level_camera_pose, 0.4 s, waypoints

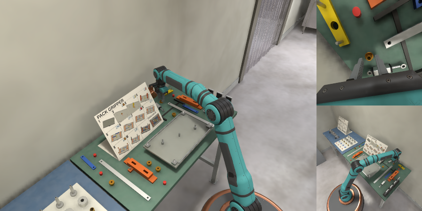R 0 1097 1423, 0 100 0, 58 0 -82, 34. Base. Camera 1130, -1 63 77, 100 2 0
R500774606500600500558500418034 B500500500

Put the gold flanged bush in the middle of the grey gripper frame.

R500778605500600500558500419034
